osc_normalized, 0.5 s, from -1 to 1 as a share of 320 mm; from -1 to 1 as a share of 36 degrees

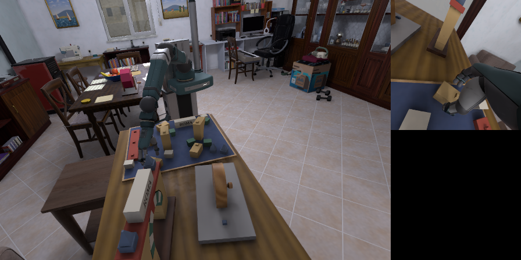R 635 -475 58, 11 9 -99, 61 -79 0, 56, tips 15 11 124, 21 82 125, 4 83 125. Base. Camera 1312 -587 589, -76 38 -53, 49 87 -9

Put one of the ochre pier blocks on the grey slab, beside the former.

[0.001, 0.000, -0.055, 0.000, 0.000, 0.000, -0.18, 0.000, 0.000, 0.000, 0.000, 0.000, 0.000, 0.000, 0.000, 0.000, 0.000, 0.000, 0.000]
